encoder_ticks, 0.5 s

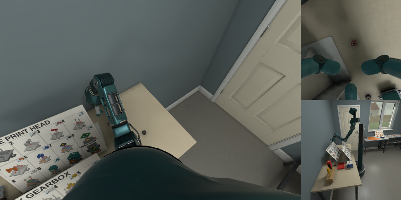R joints -11 28 101 30 -98 150, 521 151 161, -4 6 -100, -57 -82 -3, 34, tips 0 -25 137, 22 13 137, -22 13 136. Torso joints 752. Base. Camera 100 -17 785, 55 -13 -82, -23 -97 0
1925,2369,3194,2395,938,3753,34,0,-25,137,22,13,137,-22,13,136,752,0,0,2048

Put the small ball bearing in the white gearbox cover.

1894,2256,3101,2325,1158,3704,35,0,-26,136,22,13,136,-22,13,136,752,0,0,2048
